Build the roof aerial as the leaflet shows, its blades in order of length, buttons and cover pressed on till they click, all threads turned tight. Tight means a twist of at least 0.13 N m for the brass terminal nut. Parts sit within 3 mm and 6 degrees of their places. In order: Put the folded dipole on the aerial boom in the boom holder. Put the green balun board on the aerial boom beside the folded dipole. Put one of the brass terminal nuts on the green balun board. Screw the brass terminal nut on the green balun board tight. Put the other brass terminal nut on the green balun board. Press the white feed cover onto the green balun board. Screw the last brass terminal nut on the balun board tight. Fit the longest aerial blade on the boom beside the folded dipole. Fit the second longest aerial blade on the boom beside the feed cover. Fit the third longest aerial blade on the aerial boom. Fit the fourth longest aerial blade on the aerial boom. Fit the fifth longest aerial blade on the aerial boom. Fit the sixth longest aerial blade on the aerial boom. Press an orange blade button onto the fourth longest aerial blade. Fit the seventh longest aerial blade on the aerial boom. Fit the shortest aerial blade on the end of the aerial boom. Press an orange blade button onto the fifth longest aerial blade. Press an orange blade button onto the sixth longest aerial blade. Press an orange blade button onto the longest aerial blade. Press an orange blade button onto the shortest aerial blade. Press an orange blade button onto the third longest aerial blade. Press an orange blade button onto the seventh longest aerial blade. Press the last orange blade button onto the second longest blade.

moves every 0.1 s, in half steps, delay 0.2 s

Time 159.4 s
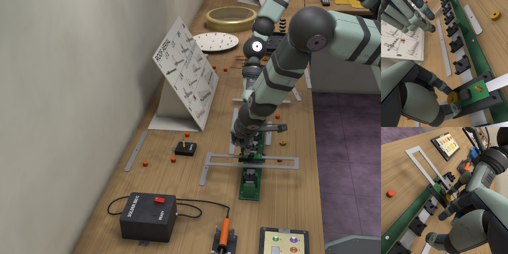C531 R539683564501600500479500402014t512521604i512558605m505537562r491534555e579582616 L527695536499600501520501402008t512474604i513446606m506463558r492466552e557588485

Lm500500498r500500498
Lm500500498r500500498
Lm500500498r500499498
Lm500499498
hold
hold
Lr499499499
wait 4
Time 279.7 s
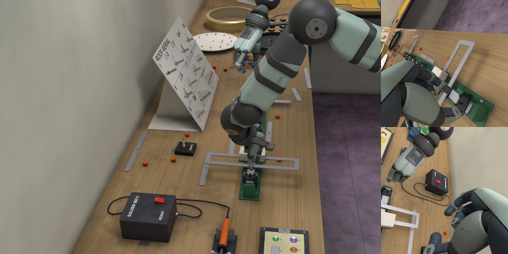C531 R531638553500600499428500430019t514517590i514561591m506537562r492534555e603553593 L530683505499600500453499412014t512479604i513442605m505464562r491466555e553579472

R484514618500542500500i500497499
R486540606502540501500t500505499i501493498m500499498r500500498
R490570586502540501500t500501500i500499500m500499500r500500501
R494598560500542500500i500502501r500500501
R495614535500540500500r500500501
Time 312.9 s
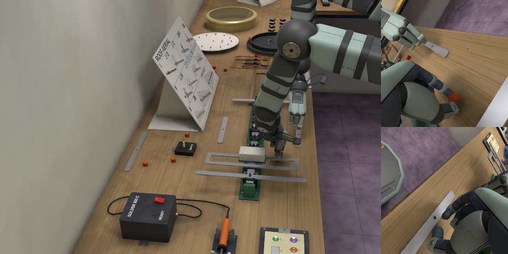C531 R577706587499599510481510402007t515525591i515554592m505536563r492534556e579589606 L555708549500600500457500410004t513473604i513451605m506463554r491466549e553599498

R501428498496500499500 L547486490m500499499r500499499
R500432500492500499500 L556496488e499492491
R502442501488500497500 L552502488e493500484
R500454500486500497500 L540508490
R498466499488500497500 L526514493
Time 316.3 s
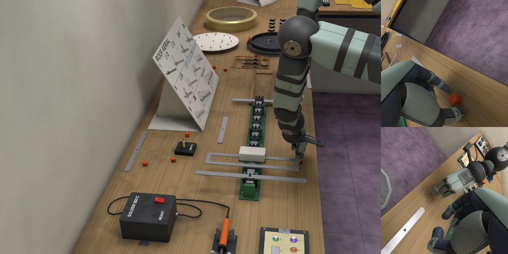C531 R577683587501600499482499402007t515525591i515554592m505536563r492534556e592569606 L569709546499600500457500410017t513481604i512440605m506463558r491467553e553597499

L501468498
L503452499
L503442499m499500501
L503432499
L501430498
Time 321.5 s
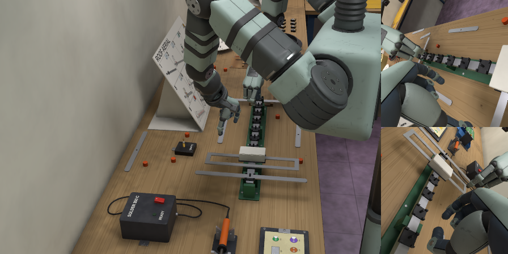C531 R542683584501600499458499409007t515525591i515554592m505536563r492534556e560569599 L515680549494600502441498419043t513499602i512425600m505464562r491466555e504572494

L381500535510478519500t500496497i501504499
L379500534509478521500t500497499i500504500
L379498534509480521500i500501500
L379500534510480519500t500495499i500503499m501500499r500500499
L381500535510480519500t500499500i500501500m501500500r500500501
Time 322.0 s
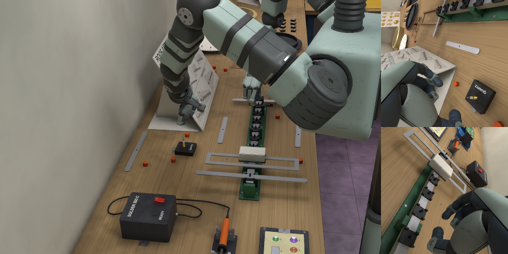C531 R541683584501600499458499409007t515525591i515554592m505536563r492534556e560569599 L483680559477597507458497409026t513488591i513434591m505464562r491466555e499577494

L388502533508480518500i500502500
L398506531509482516500t500502500i500500501
L415516525507484516500i500501500
L437524518506488513500t501500500i500499500
L461528511505492509500t500499500
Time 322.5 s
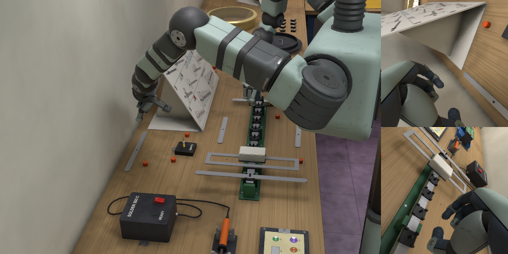C531 R541683584501600499458499409007t515525591i515554592m505536563r492534556e560569599 L451680569460591509475499403023t513486591i513437591m506464562r491466556e494591497

L481526505
L494516500501498503500t500499500
hold
Li500501500
hold
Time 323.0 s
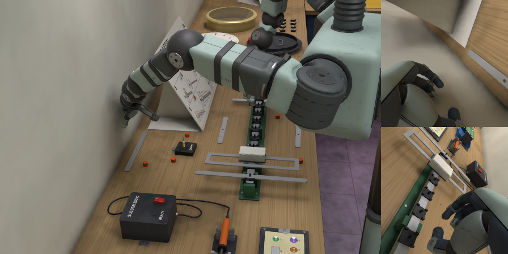C531 R541683584501600499458499409007t515525591i515554592m505536563r492534556e560569599 L440687572454588509482500402023t513485590i513436591m506464562r491466556e493602499

hold
hold
L501510498
L501520498
L501528496
L501534498
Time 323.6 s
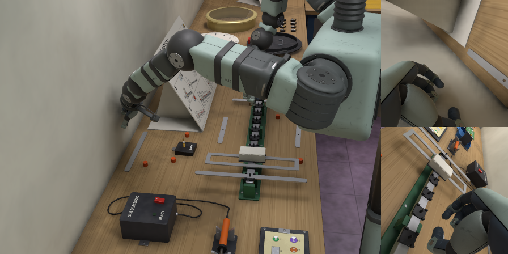C531 R542683584501600499458499409007t515525591i515554592m505536563r492534556e560569599 L440688572453588509482500402022t513485590i513437591m506464562r491466556e493603500

L503542499
L503546499
L501546496
L501546496
L501542498502500501500
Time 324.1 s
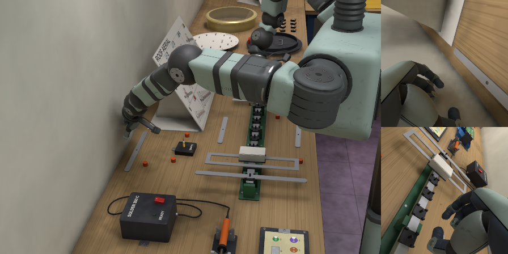C531 R542683584501600499458499409007t515525591i515554592m505536563r492534556e560569599 L440697572454588508482500402022t513485590i513437591m506464562r491466556e492613501

L501538498
L501530496
L503524497
L503518497
L501512496
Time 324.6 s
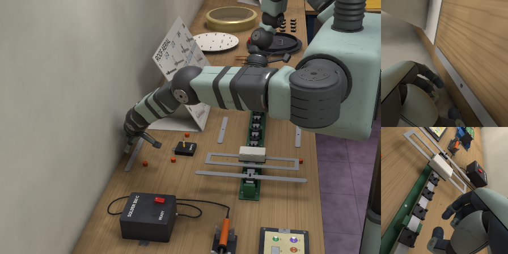C531 R542683584501600499458499409007t515525591i515554592m505536563r492534556e560569599 L440709572453588509482501402022t513485590i513437591m506464562r491466556e494625501

hold
hold
L509500495i500499500
L513500494
L517500494
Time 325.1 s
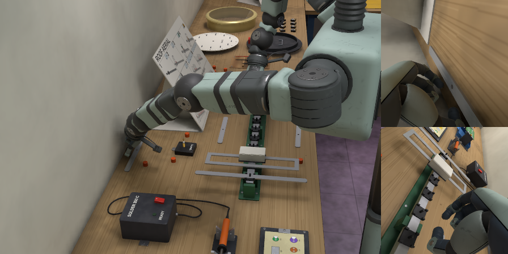C531 R542683584501600499458499409007t515525591i515554592m505536563r492534556e560569599 L440713572453588509482501402022t513485590i513437591m506464562r491466556e495629501

L524500494
L526500493
L524500492i500500501
L520500493t501501500
L516500493
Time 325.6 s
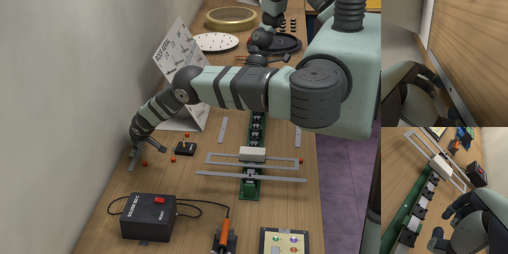C531 R542683584501600499458499409007t515525591i515554592m505536563r492534556e560569599 L443713572453588509482501402022t513485590i513436591m506464562r491466556e494624502

L510498495
L503494497e496502494
L499486497i500501500
L497478497t500499500
L499482497
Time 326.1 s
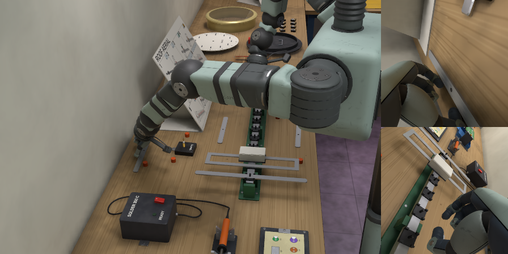C531 R542683584501600499458499409007t515525591i515554592m505536563r492534556e560569599 L447712571453588509482501402023t514486590i513436592m506464562r491466556e493621501

L501492498
hold
hold
R485502494500506500500t500498500i500502500 L501480498
R465506491500514500500t499494500i499505500 L501458498
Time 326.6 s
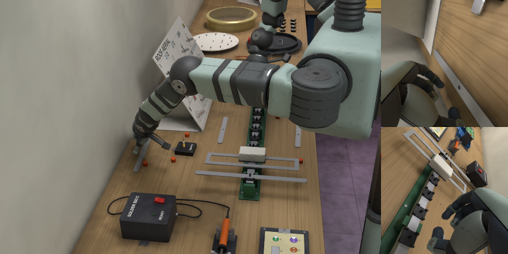C531 R542683584501600499458499409007t515525591i515554592m505536563r492534556e560569599 L446710571453588509482501402022t514485590i513437592m506464562r491466556e493618501

R449508488500522500500i499505500 L500436496
R435512485500530500500 L502422494
R416514484502536501500 L506402491500500496500
R402518481502540501500t500499500 L511392483497500490500
R390520478502546501500 L528400455497500481500
